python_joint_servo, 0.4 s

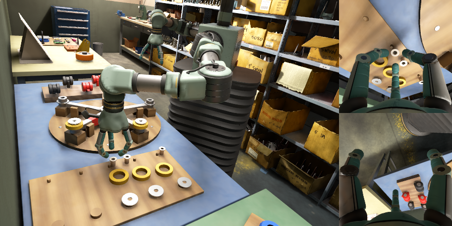R joints 90 36 -78 117 -129 126 126, 428 -144 199, 0 0 -100, 0 100 0, 142, tips 0 -82 147, 71 41 147, -71 41 147. L joints 103 115 -109 102 -128 102 -90, 183 648 69, -1 0 -100, 69 -72 0, 36, tips 0 26 146, 22 -13 146, -22 -13 146. Torso joints 352. Base. Camera -177 1191 523, 29 -86 -42, -92 -37 12
right.servo_j([1.567, 0.636, -1.358, 2.034, -2.252, 2.194, 2.204])
right.gripper.move(0.142)
right.move_thumb(0.000, -0.082, 0.147)
right.move_index(0.071, 0.041, 0.147)
right.move_middle(-0.071, 0.041, 0.147)
left.servo_j([1.792, 2.003, -1.896, 1.772, -2.239, 1.774, -1.566])
left.gripper.move(0.036)
left.move_thumb(0.000, 0.026, 0.146)
left.move_index(0.022, -0.013, 0.146)
left.move_middle(-0.022, -0.013, 0.146)
torso.move(0.352)
base.move(0.000, 0.000, 0.000)

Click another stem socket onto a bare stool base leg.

left.servo_j([1.803, 2.004, -1.932, 1.764, -2.233, 1.739, -1.554])
left.move_index(0.022, -0.013, 0.147)
left.move_middle(-0.023, -0.013, 0.146)
